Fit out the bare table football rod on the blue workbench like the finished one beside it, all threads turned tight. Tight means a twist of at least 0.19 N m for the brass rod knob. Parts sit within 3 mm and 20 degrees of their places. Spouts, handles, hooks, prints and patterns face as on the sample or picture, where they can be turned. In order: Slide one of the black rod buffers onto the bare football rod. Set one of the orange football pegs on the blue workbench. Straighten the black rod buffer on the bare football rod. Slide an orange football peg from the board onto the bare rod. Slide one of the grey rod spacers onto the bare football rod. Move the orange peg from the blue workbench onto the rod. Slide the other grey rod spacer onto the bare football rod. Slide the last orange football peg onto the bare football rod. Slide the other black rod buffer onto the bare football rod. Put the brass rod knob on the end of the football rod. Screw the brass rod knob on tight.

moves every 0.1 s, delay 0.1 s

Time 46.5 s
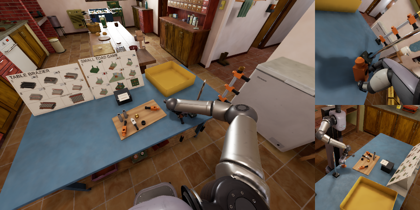C549 R541652356500600498591500541011t513522604i513554605m506538553r492537547e575578304 E485549

R496510508507500503500
R496511507508499503500
R496511506508500504500
R496510505508500504500
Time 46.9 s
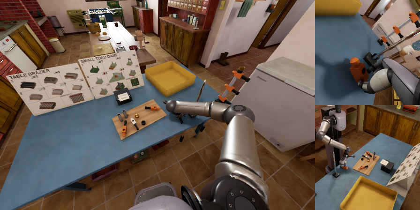C549 R540655359497600506591500541011t513522604i513554605m506538553r492537547e574580305 E485549

R497508503506500503500
R498506502505500502500
R499504501
hold
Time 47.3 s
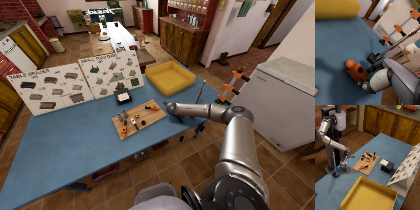C549 R539658361494599512591500541011t513522604i513554605m506538553r492537547e574581304 E485549

hold
hold
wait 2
R499499499500499500500t501506499i501495499
Rt499500500i500499500
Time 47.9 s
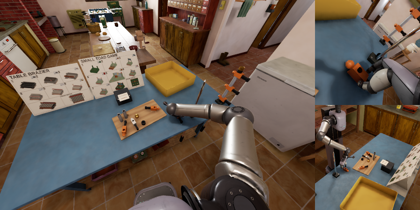C549 R540658361494599512591500541011t513522604i513554605m506538553r492537547e574581304 E485549

Rt500498500i500501500
Rt500497500i500503500
R500496498t500497500i500504500
R500492498t500493500i500509500m500499502r500499502
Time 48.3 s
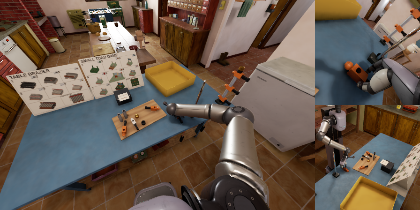C549 R539658361494599512591500542016t513519604i513557605m506538553r492537547e575581304 E485549

R501485496t500491500i500511500m500499505r500499504
R503479495501499500500m500499506r500499504
R507476492502497501500i500505500m500500506r500499505
R512475490504494501500r500499504
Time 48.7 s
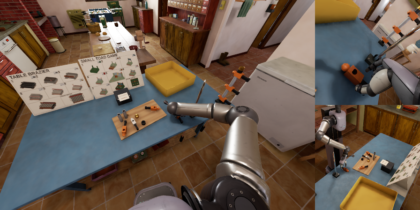C549 R541652359493599513590500543029t513510604i513568605m506537559r492535552e578578302 E485549

R520478488506490503500m500500503r500499503
R526482486508486504500r500499502
R531485484509483506500
R533488483509481507500
